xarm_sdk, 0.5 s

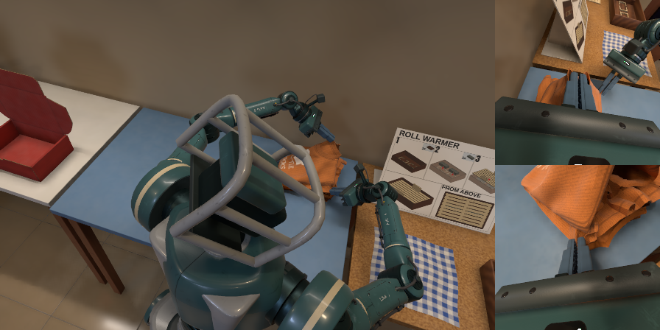R 589 -8 886, 8 74 -66, 99 -11 0, 4. L 664 93 1038, 33 -77 -54, -92 -39 -1, 2. Base. Camera -206 -237 1808, 53 43 -73, 66 -75 4
right.set_servo_cartesian([589.4, -8.4, 885.6, -179.8, -48.3, 83.4])
right.set_gripper_position(28)
left.set_servo_cartesian([663.5, 92.9, 1037.8, -179.3, -57.3, -67.7])
left.set_gripper_position(16)
base.move(0.0, 0.0, 0.0)

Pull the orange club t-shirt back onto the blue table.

right.set_servo_cartesian([575.5, -14.0, 884.9, -179.9, -48.3, 83.5])
right.set_gripper_position(18)
left.set_gripper_position(9)
